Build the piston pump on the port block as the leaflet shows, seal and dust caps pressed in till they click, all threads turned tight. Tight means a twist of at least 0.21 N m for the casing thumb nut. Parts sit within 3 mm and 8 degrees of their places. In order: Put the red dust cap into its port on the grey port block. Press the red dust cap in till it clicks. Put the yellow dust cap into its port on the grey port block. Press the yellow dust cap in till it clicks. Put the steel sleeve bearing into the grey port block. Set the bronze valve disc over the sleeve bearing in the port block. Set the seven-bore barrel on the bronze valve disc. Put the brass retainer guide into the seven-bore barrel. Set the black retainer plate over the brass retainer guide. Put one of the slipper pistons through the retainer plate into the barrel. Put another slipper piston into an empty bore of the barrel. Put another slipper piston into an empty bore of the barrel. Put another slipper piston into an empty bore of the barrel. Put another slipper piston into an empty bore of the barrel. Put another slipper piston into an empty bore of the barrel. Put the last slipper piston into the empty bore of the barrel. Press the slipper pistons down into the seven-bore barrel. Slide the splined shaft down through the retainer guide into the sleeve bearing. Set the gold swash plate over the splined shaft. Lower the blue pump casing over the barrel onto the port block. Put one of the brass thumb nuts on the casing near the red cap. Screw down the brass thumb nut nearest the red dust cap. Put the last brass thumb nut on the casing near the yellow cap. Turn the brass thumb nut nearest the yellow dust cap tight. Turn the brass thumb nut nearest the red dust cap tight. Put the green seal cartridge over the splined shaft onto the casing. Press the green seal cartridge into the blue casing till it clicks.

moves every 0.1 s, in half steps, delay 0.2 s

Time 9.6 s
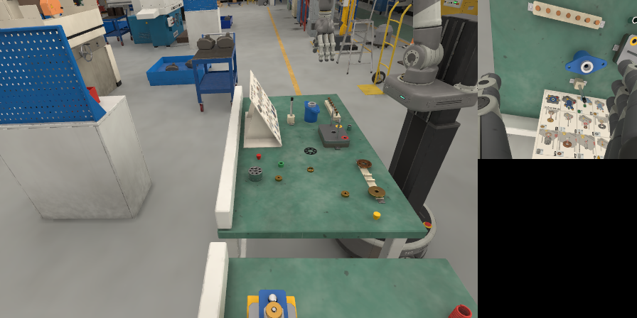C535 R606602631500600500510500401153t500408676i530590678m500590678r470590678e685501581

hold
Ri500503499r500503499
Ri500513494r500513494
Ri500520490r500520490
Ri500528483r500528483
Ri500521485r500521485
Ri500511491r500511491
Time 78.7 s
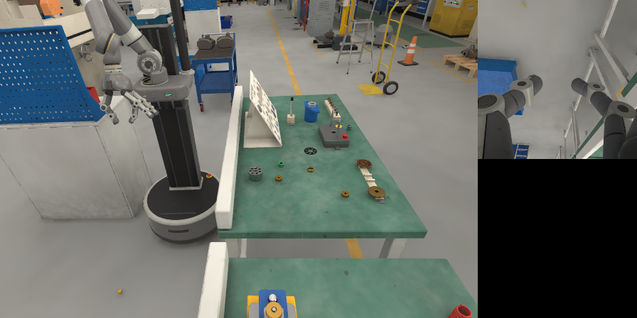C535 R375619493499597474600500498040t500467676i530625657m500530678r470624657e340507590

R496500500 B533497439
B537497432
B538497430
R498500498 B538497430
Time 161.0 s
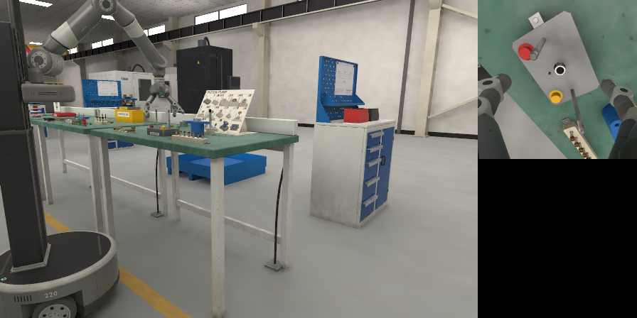C512 R386524696501600501596499529125t500423676i530624657m500572678r470621660e342394633

R450448524500528503500t500507500m500487501e459468503
R441458526500536503500t500508499m500488500e458470506
R438466526500542500500t500509500m500488500e456472513
R433476530500548500500t500509500m500488495e457474520
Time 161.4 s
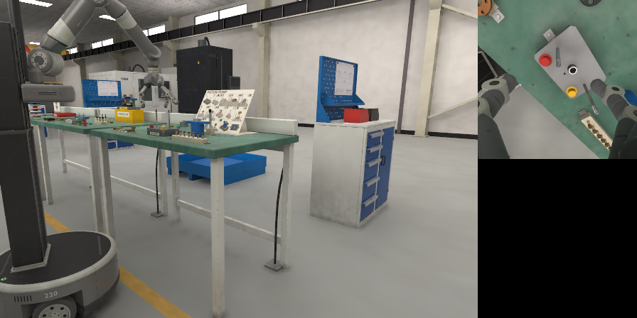C512 R376511700501600501599499511103t500431676i530624657m500557678r470621661e332385634

R432486534501552502500t500509500m500488489
R432496534500552503500t500510500m500494493
R432504531500552503500t500510500m500496493
R432514531501550502500t500510499m500497494
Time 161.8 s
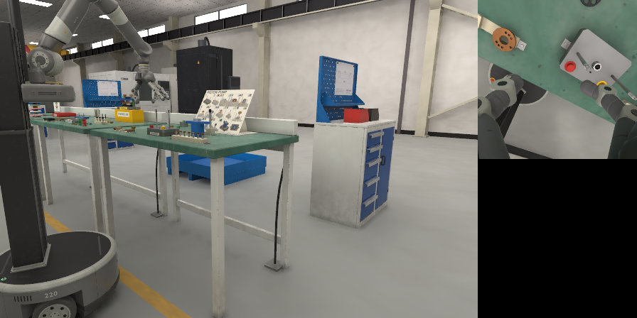C512 R362506707501600500596499473077t500440676i530624657m500540671r470621661e322379637

R433522530500546500500t500511493
R438532529500540500500t500512488
R442542528501534502500t500509493m500498499
R447550524501526502500t500503503i500498502m500494499r500502498
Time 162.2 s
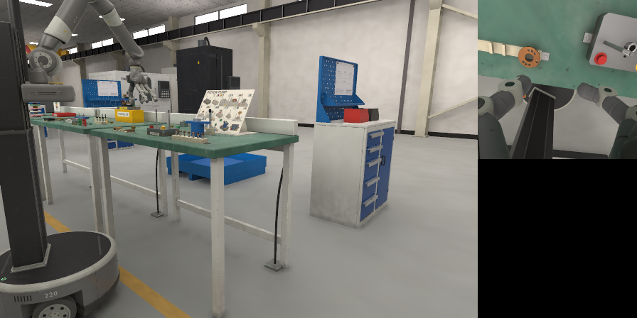C512 R347510714501600500580499440060t500453673i530624657m500537664r470621661e316377644

R454556520500518500500t500499500i500501500m500501500r500504496
R464564517t500502495m500501500
R472568513t500503497i500498502m500497499r500503497e523530540
R479570510t500499498i500499500m500502501r500505496e525534539
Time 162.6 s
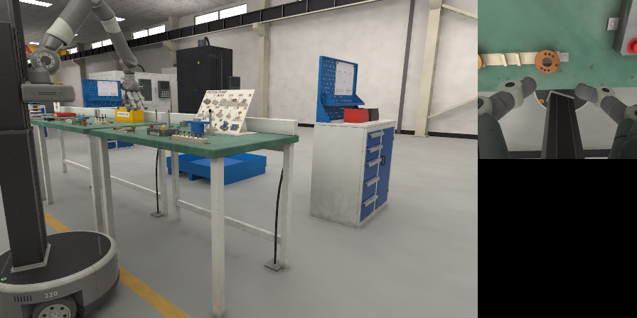C512 R336522719500600500568500427052t500459669i530625657m500535663r470620661e316380653

R485566507t500500498m500501500e522532539
R493554504t500499497m500503501
R497538500t500500497r500504496
R499518498i500501500
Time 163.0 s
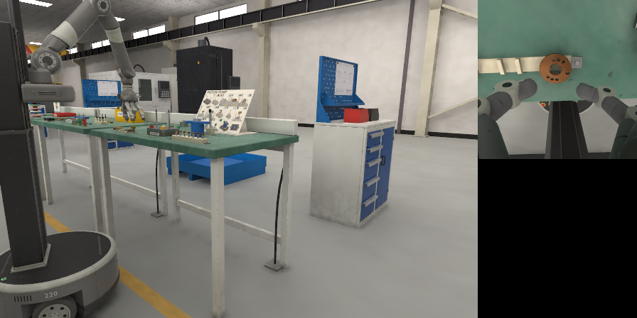C512 R331537721500600500568500427051t500461664i530623657m500536664r470622659e321387662

R500504500
Rr500504496
hold
R500504500500502500500
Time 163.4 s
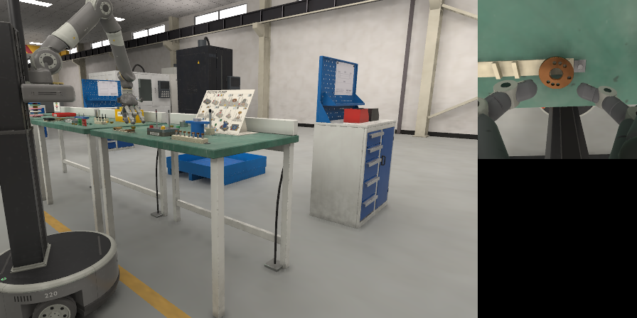C512 R331541721500600500568500427052t500461662i530626656m500536664r470622660e322390665

R497522500
R497542500500502500500
R500546500
R500540500
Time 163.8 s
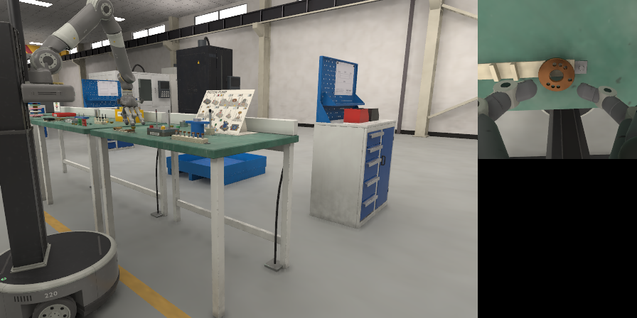C512 R331544721500600500568500426052t500461662i530625657m500536664r470622660e323391667

R500522500
hold
hold
hold
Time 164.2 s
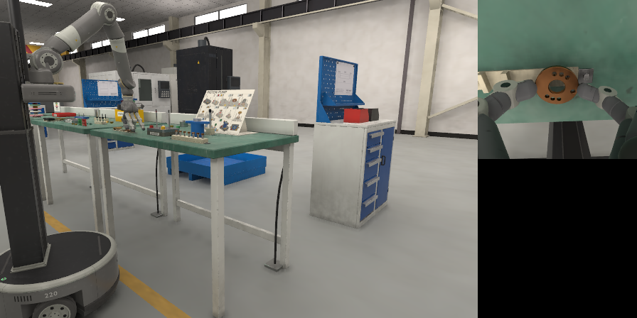C512 R331551721500600500567500426053t500461662i530625657m500537664r470622660e325396672

Rm500496496r500503497
hold
Rm500500499
Rt500504499i500499501m500497501r500502498
Rt500505498i500497503m500496500r500500499
Ri500496503r500499500
Ri500496503m500496498
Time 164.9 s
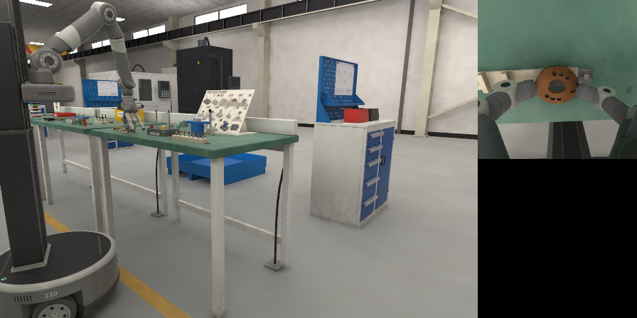C512 R331551721500600500567500426049t500462661i530624657m500534662r470620661e324396672

Ri500497502
Ri500496503
Ri500496503m500495498r500505496
Rt500504498i500496503m500493497r500504496
Ri500496503r500504497
Rt500505498i500496503m500492497r500502498
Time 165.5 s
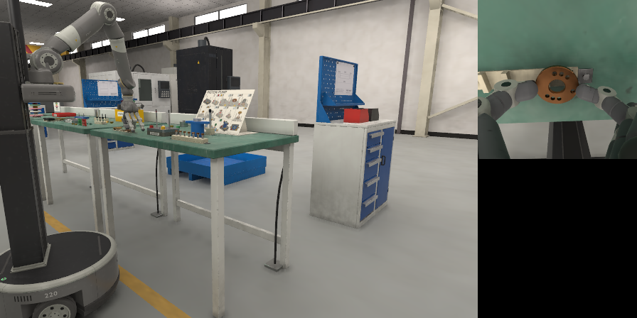C512 R331551721500600500567500426049t500462661i530617663m500534662r470615665e324396672

R500498500t500506498m500491497
Ri500497502m500490496
R500496500t500507498i500497502m500489496r500496503
Rt500507497i500496502m500488495r500493505
